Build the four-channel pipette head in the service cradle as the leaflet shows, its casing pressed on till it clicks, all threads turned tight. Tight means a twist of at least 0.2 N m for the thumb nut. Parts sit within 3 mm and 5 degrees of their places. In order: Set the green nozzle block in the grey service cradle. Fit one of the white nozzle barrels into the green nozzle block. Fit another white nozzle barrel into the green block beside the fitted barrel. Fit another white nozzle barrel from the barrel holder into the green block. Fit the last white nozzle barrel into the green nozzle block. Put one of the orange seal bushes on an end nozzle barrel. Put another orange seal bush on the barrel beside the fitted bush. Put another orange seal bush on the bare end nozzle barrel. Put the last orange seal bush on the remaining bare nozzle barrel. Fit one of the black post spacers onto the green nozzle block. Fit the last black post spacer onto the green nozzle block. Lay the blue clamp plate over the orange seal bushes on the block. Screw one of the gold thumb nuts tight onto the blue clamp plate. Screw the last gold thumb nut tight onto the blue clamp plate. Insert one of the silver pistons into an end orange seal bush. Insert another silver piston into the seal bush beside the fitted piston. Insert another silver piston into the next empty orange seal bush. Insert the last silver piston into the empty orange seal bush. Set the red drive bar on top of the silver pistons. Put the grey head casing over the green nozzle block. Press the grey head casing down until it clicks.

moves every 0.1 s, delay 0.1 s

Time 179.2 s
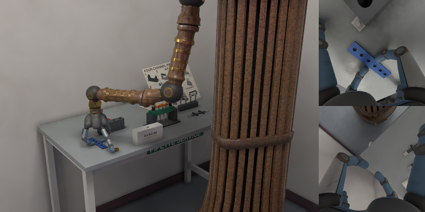C520 R622686820501600500439500579032t500475663i646500657m500526663r354500657e635647722 L414728717500600500577500564030t500524663i645500657m500474663r354500657e512645683

Lt500501500m500502500
Lt500498499i499500501m500503498r501500501
Lt500497498i497500503m500505497r506500505
Li495500504m500504497r508500506
Lt500496498i494500505m500505497r508500506
Li493500505r507500505
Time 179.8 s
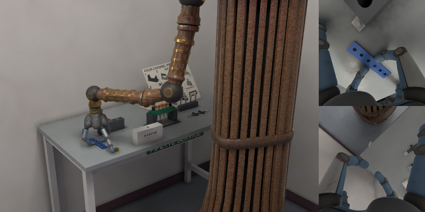C520 R622686820501600500439500579032t500475663i646500657m500526663r354500657e635647722 L414728717500600500577500564028t500524663i642500661m500476662r360500662e512645683

Li494500504
Lt500497498i495500504r505500504
L501500499500500500500
Li497500503r505500504
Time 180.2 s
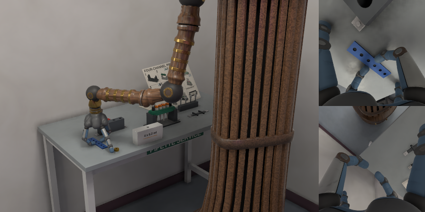C520 R622686820501600500439500579032t500475663i646500657m500526663r354500657e635647722 L414728717500600500577500564028t500523662i637500665m500476662r363500665e512645682

Li494500504r506500504
hold
L501500500
Lt500496498i493500505m500505497r507500505
Lm500506497r508500505
Lt500495497i492500505m500507496
Li492500505m500508495r508500505
hold
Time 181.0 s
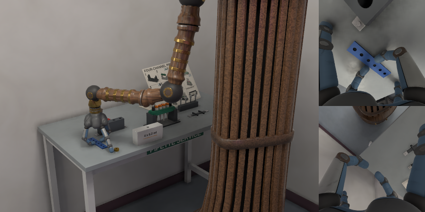C520 R622686820501600500439500579032t500475663i646500657m500526663r354500657e635647722 L414728717500600500577500564027t500523663i634500667m500476662r366500667e512645682

Lt500494496i492500505m499509495r508500505
hold
L501495499
L501484499
L503469500i492500505r508500505
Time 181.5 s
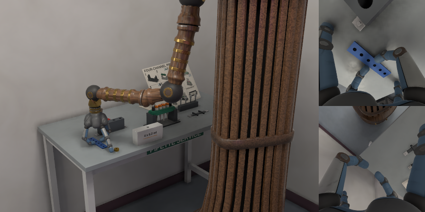C520 R622686820501600500439500579032t500475663i646500657m500526663r354500657e635648722 L414726717500600500577500564027t500523663i629500670m500476663r371500670e512645682

L505456502500499500500i491500505r509500505
L511451507500495500500e507502509
L519453512500491500500i493500503m500509494r508500504e514505520
L523464516500489499500e518506528
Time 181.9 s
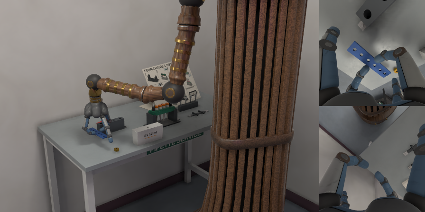C520 R622686820501600500439500579032t500475663i646500657m500526663r354500657e635647722 L417708719499600500574500567027t500523663i619500675m500476663r380500675e517647687

L523478516499489499500e520506535
L521487515499490499500
L521489514499490500500e524501551
L524490516499489500500e527498555
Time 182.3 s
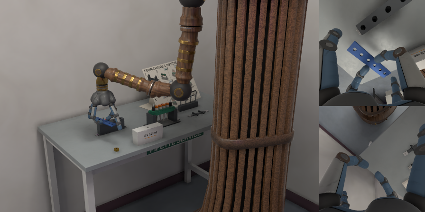C520 R622686820501600500439500579032t500475663i646500657m500526663r354500657e635647722 L426699726500600500562500578027t500523663i616500676m500476663r384500677e528649707

L531492521499486499500e532495555
L535493524499483499500e535491553
L540492527499481500500e540486552
L543491529499480500500e543482550
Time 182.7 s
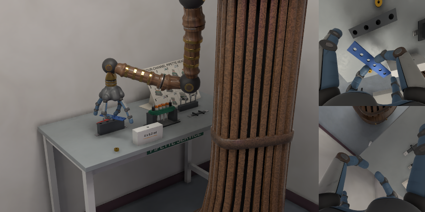C520 R622686820501600500439500579032t500475663i646500657m500526663r354500657e635647722 L439696735500600501543499590027t500523663i616500676m500476663r384500677e544644731

L544491530499479499500e544479546
L544491531499478499500e544476542
L544491531499478500500e545473538
L544491531499479499500e545470534
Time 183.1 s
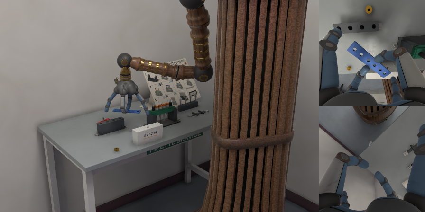C520 R622686820501600500439500579032t500475663i646500657m500526663r354500657e635647722 L457692748500600501512499599027t500523663i616500676m500476663r384500677e563634749

L544491531499479499500e543467531
L543491530500478500500e543464528
L543491531500479500500e543462525
L543491531499479499500e541460521
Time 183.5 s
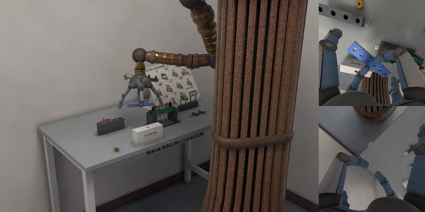C520 R623686820501600500439500579032t500475663i646500657m500526663r354500657e635647721 L476689762499600501480499598027t500523663i616500676m500476663r384500677e583618761

L543491530499479499500e539461515
L541491529500480500500e538466506
L536495525500482500500e532471503
L530500520500486499500e523474504
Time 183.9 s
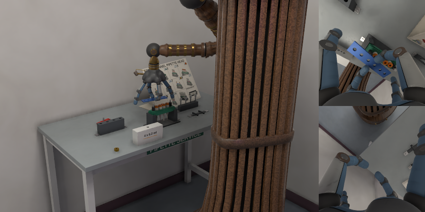C520 R623686820501600500439500579032t500475663i646500657m500526663r354500657e634647721 L494685775500600500450500587027t500523663i616500676m500476663r384500677e599603765

L519508513500491499500e512485502
L508515507500496500500
L502512502500499500500
L500504499
